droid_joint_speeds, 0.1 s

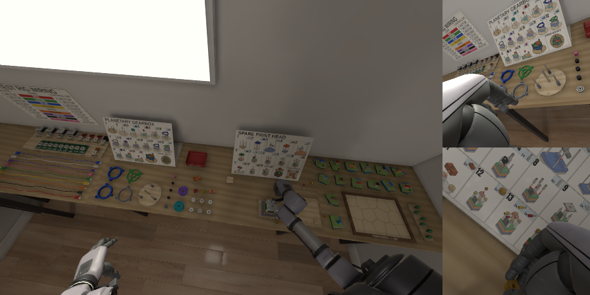R joints -26 18 93 -14 -40 53, 310 -432 68, 0 0 -100, 84 -54 0, 10, tips 14 33 125, 21 58 126, 5 59 125, -12 41 56, -27 39 52. L joints -19 19 133 11 -76 14, 369 319 271, 0 0 -100, -100 0 0, 96, tips 15 12 123, 26 -105 124, 5 -106 125, -16 -106 122, -40 -102 103. Torso joints 762. Base. Head -28 58. Camera 221 -32 961, 47 -25 -85, -47 -88 0

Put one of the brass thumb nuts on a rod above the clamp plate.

[-0.35, -0.10, 0.92, 0.12, -0.47, -0.45, 1.00, 0.000, 0.000, 0.000, 0.000, 0.000, 0.000, 0.000, 0.000, 0.000, -0.001, 0.010, -0.003, 0.000, 0.000, 0.000, 0.00, -0.01, 0.00, 0.00, 0.00, 0.00, 0.00, 0.000, 0.000, 0.000, 0.000, 0.000, 0.000, 0.000, 0.000, 0.000, 0.000, 0.000, 0.000, 0.000, 0.000, 0.000, 0.000, 0.000, 0.000, 0.00, 0.00, 0.00]
